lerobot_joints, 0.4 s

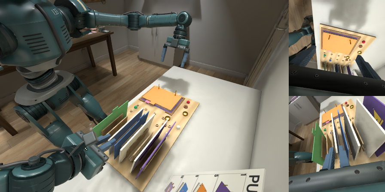R joints 62 65 -79 95 -45 51 -65, 462 -195 143, 9 83 -55, 94 -26 -24, 13. L joints 75 46 -66 62 97 -98 90, 545 317 192, -11 -36 -92, 96 -28 -1, 110. Torso joints 387. Base. Camera 664 -380 522, -30 72 -63, 93 37 -2
{"right_j1.pos": 61.6, "right_j2.pos": 64.8, "right_j3.pos": -79.4, "right_j4.pos": 95.3, "right_j5.pos": -45.1, "right_j6.pos": 51.2, "right_j7.pos": -64.6, "right_grip.pos": 12, "left_j1.pos": 75.3, "left_j2.pos": 46.2, "left_j3.pos": -65.6, "left_j4.pos": 62.2, "left_j5.pos": 97.1, "left_j6.pos": -98.1, "left_j7.pos": 89.9, "left_grip.pos": 100, "t1.pos": 386.7, "forward.pos": 0.0, "left.pos": 0.0, "turn_left.pos": 0.0}

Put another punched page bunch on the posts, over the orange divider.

{"right_j1.pos": 61.0, "right_j2.pos": 62.7, "right_j3.pos": -79.9, "right_j4.pos": 95.1, "right_j5.pos": -46.3, "right_j6.pos": 49.2, "right_j7.pos": -63.7, "right_grip.pos": 12, "left_j1.pos": 75.3, "left_j2.pos": 46.2, "left_j3.pos": -65.6, "left_j4.pos": 62.2, "left_j5.pos": 97.2, "left_j6.pos": -98.1, "left_j7.pos": 89.9, "left_grip.pos": 100, "t1.pos": 386.7, "forward.pos": -0.1, "left.pos": 0.0, "turn_left.pos": 0.0}
